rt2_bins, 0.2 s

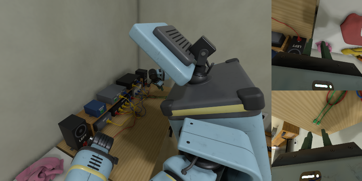R 393 -549 141, -27 -48 -84, 88 -48 -1, 31. L 470 284 140, 50 0 -87, 0 100 0, 28. Base. Camera 111 492 706, 41 -77 -48, -89 -46 -1

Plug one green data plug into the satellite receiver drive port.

0 112 95 121 132 126 83 184 128 128 128 128 128 128 191 128 128 128
